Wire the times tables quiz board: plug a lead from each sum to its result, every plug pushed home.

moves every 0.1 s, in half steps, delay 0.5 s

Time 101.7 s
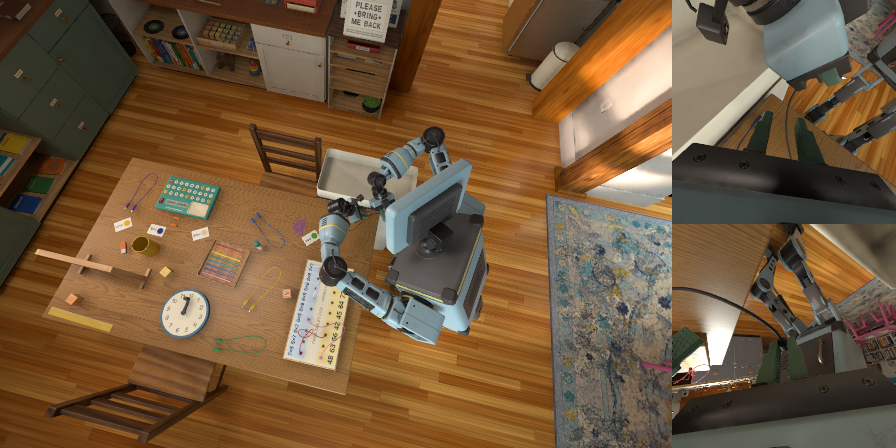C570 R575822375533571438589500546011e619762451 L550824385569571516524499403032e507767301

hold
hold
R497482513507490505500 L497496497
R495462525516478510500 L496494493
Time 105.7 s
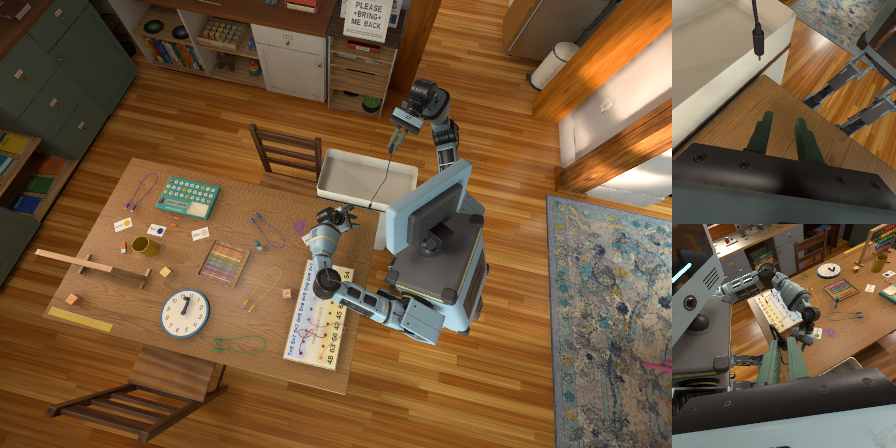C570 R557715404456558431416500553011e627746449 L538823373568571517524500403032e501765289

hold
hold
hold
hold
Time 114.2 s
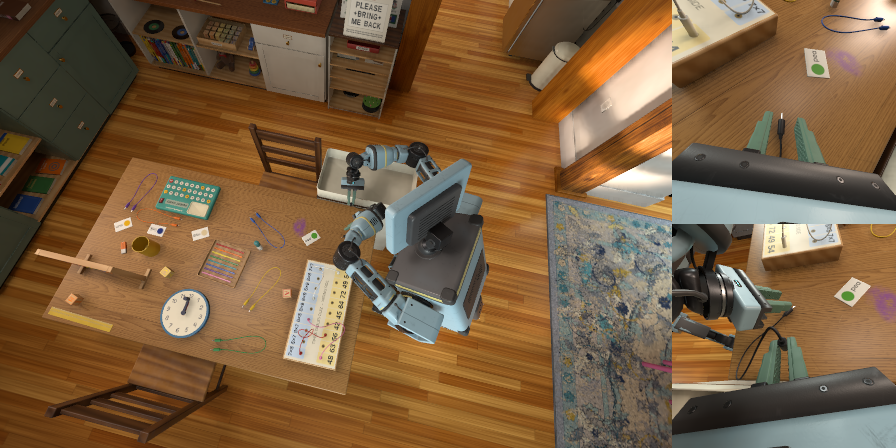C570 R530821395497571430400500504011e608786447 L526840363434571474463500593032e521775318

L494544499500492500500
L498532501
L500524500500500500500
L500514500
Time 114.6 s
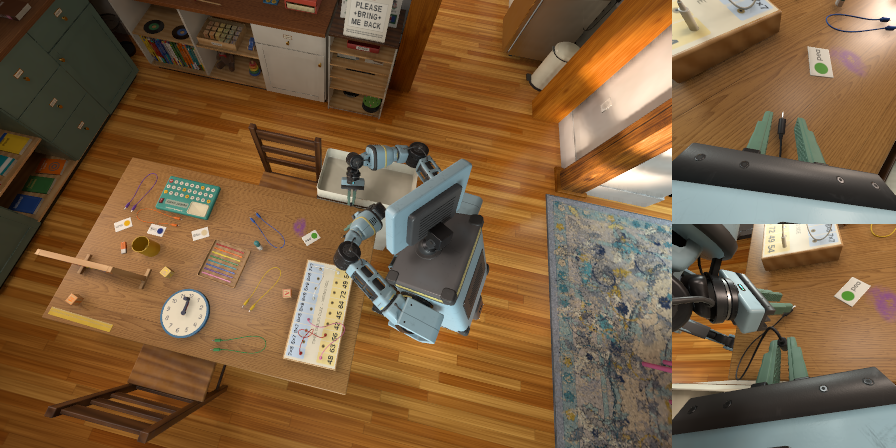C570 R530821395497571430400500504011e608786447 L526843363436571471458500591032e521777319

L500508500
hold
hold
L503504503
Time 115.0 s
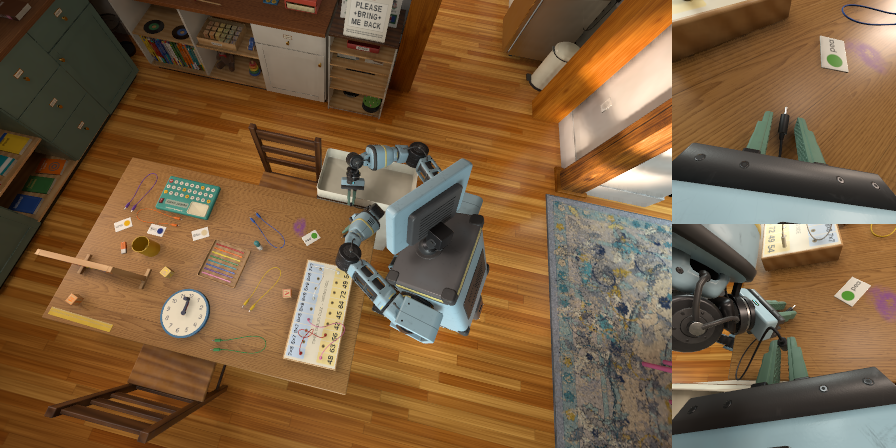C570 R530821395497571430400500504011e608786447 L525852363438571467453500588032e523784319

L505500506502500499468e502512499
Le500512497
hold
L501498502
R500496500 L501494502
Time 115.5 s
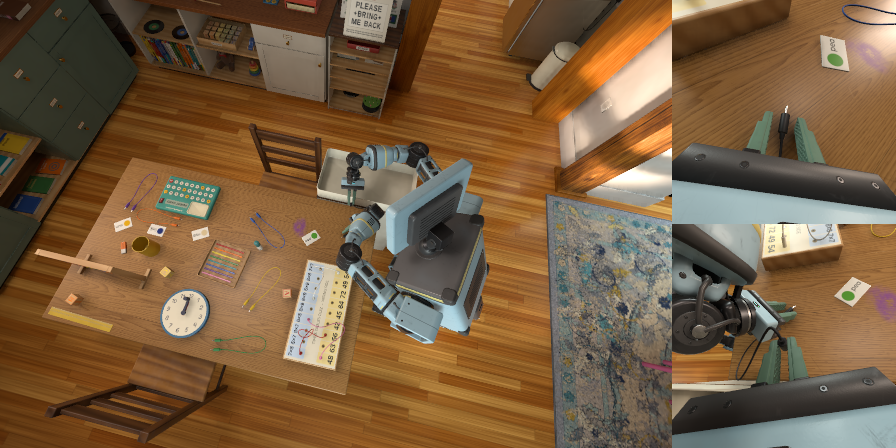C570 R530821395497571430400500504011e608786447 L525852363437570466453500588032e524785319

R500472497 L500474500
R500444497500502500500 L499448498500500497500e487454497
R499422496500514500500 L498428494505496488500e477420491
R498410491500528500500 L498418491512492477500e467398476
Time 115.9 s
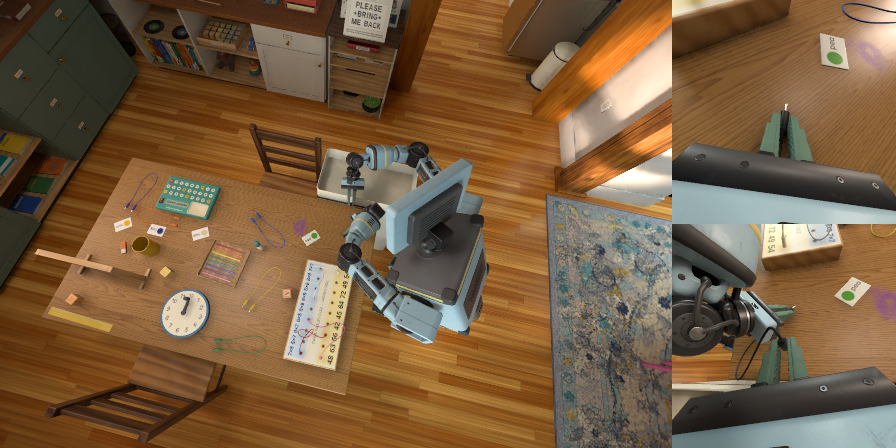C570 R530821395497571430400500504011e608786447 L526852364438570466453500588012e524787319

R495396488500544500500e538450515 L497412487520488465500e452386449
R496386485498556501500e547442516 L495406481528486456500e442400423
R498382481498564501500e530468509 L488402473533484449500e429434392
R498384476499564498500e532438507 L481402464533482446500e425466372
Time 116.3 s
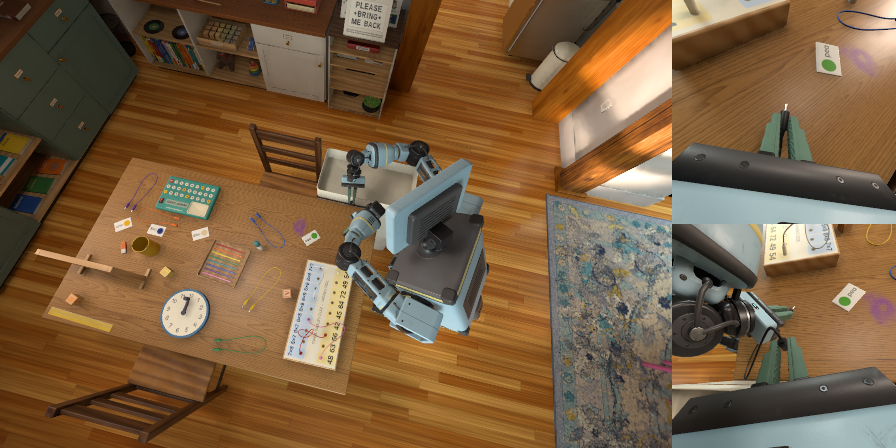C570 R530813395496571430400500506011e608784448 L526844364439572467453500588012e523782319

R500400474499556498500 L471402456536482447500
R502420475500544500500 L468402451539482450500
R502454480498528501500 L466404453540482451500
R501478492497514500500 L465404454541484453500
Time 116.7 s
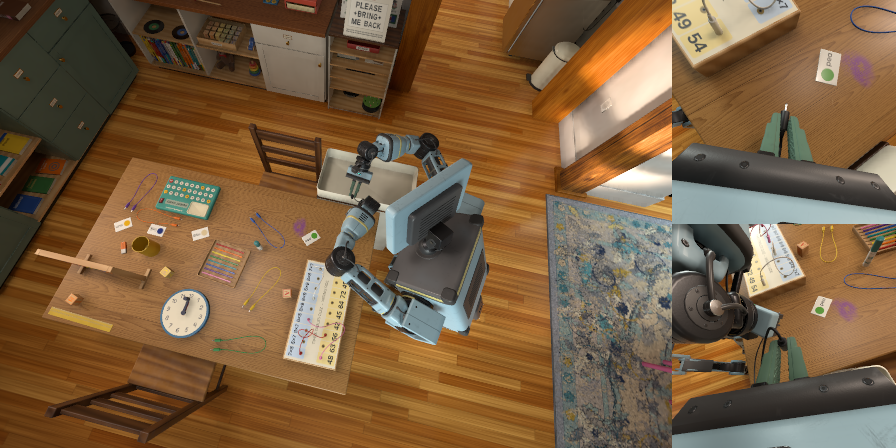C570 R529791392472571436408500540011e615773451 L525825361463590477445499584012e513760309

R500492497499504498500 L463404452544484453500e484524371
L462404451544484456500e496522379
L463408452542484460500
L467416457539486463500
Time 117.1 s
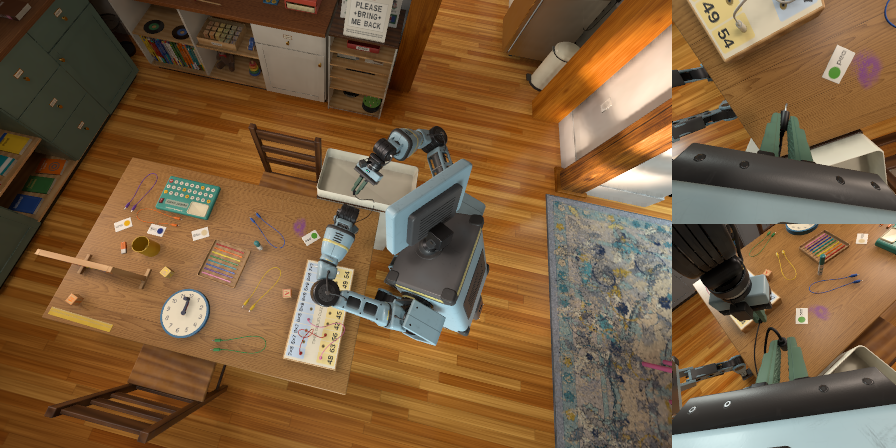C570 R529771387450571450429499571011e619761451 L519804351501600502434499575012e500756280

L472432466531490472500
L478450474523492481500
L489472486512496490500
hold
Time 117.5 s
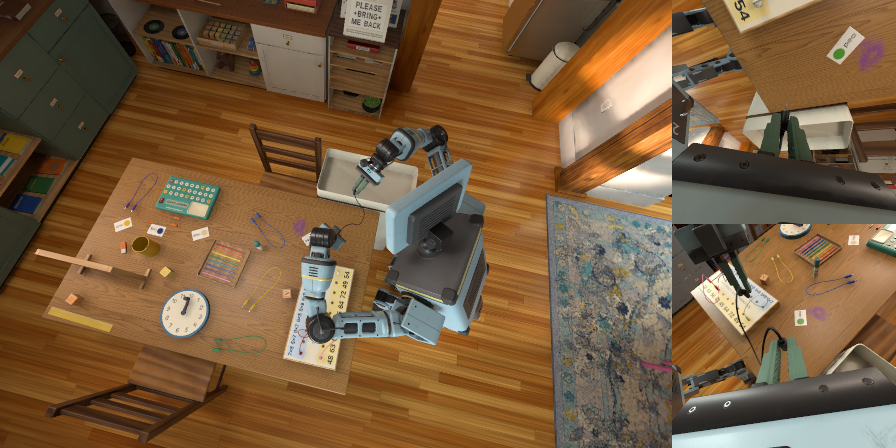C570 R530769386448571452432500573011e619759450 L511783341531588536425499566012e496760252

hold
hold
hold
R500500500
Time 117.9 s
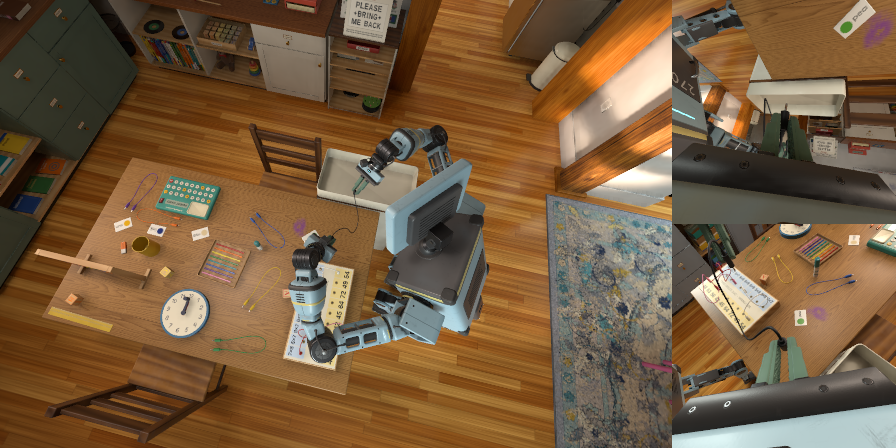C570 R530769386448571452432500573011e619759450 L506769334542571556420500560012e498765237

B500500502
B500500509
B500500518
L499500498 B500500528
B500500537
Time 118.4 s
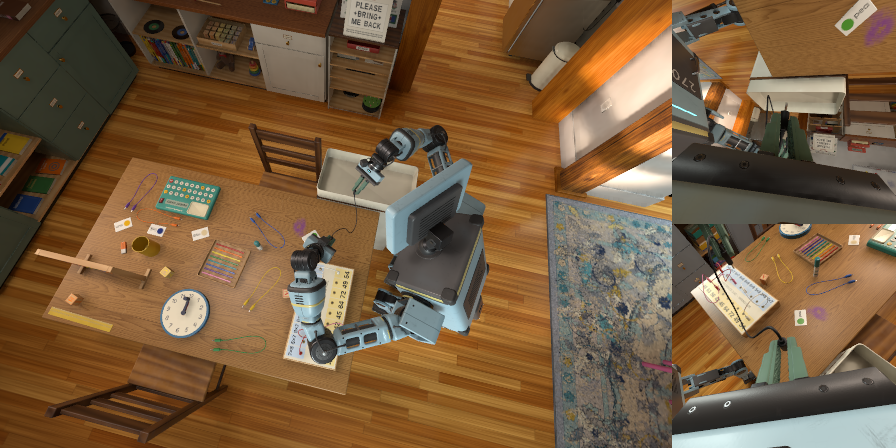C570 R530769386448571452432500573011e619759450 L506769334543571556420500560012e498765236

B500500546
B500500554
B500499561
B500499566
